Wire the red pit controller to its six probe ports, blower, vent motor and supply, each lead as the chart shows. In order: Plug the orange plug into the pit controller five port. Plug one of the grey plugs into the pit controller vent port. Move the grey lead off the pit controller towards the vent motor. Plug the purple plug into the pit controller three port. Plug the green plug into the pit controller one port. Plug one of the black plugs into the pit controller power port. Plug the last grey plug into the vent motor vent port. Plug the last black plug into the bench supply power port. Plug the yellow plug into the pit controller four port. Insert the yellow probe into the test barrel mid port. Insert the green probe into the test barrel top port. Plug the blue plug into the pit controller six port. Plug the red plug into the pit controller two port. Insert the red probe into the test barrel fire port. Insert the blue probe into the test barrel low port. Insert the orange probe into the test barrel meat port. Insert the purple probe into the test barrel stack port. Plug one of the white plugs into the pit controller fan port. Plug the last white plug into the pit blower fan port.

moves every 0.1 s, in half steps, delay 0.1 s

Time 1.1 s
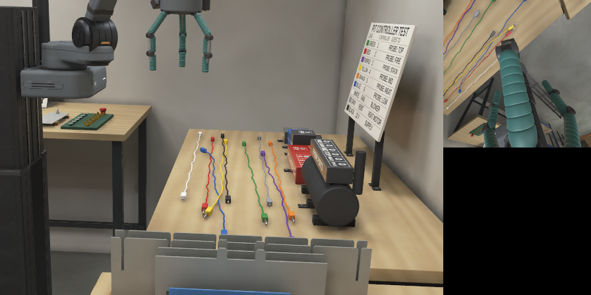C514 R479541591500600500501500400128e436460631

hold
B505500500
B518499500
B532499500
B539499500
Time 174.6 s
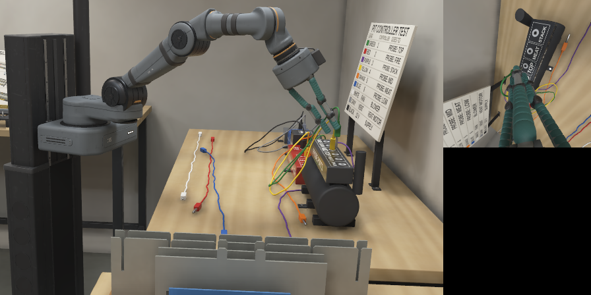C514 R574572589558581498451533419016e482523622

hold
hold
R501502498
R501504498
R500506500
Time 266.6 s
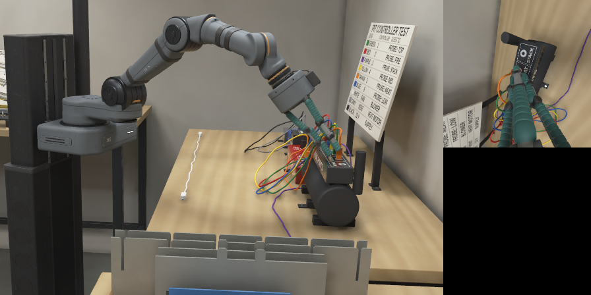C514 R573583577563576486449527419016e479520621

R496542499
R505506496500500500500
hold
hold
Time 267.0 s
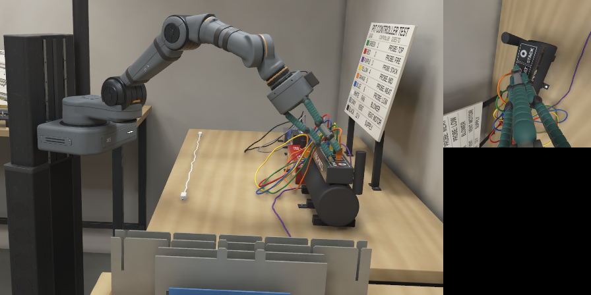C514 R574583577564575486449528419016e478519621

hold
hold
hold
R501502498500500500500
hold
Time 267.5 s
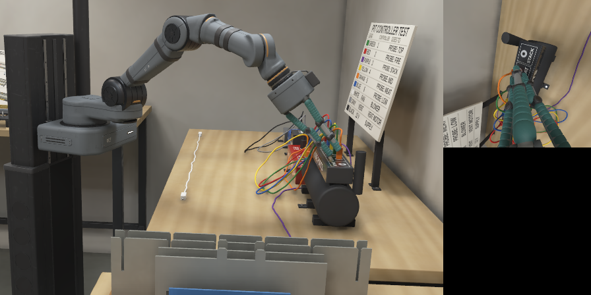C514 R574583577564575486449528419016e478519621

hold
hold
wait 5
R500500500500500500511
hold
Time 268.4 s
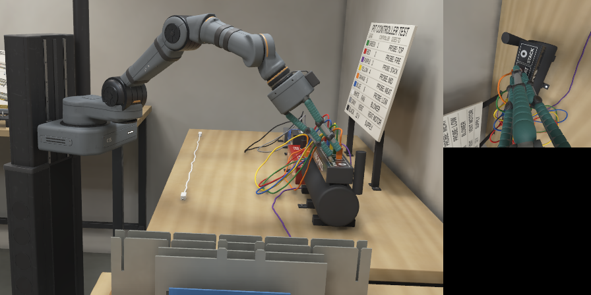C514 R574583577564575486449528419016e478519621

hold
hold
R497498500
R486486502
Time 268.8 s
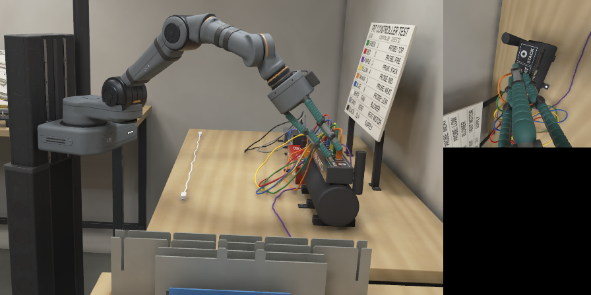C514 R574583577564575486449528419027e478519621

R469470502499500502500
R451454496
R440446490498498503500
R436452482492490511500
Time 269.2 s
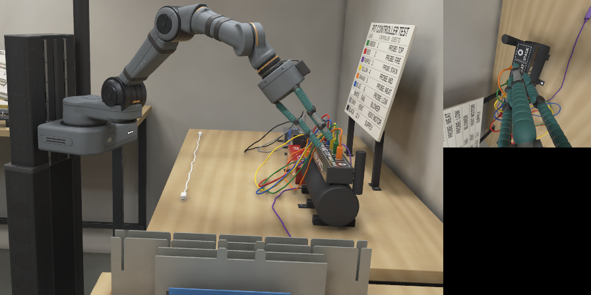C514 R566575576564575485449527418027e473513622

R440464477486482519500
R454478478482476521500
R468488479479476522500
R474494481479476522500
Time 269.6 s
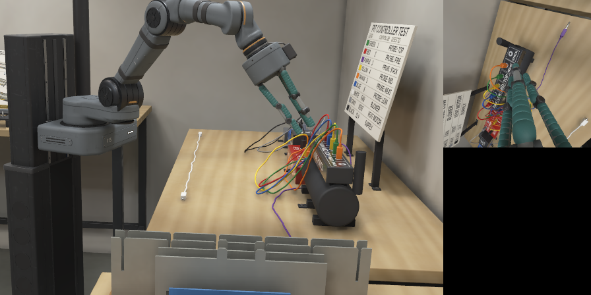C514 R553567571555582483461507408027e467510620

R477500480479476522500
R478504479477478520500
R480506480477478518500
R482508481478478519500
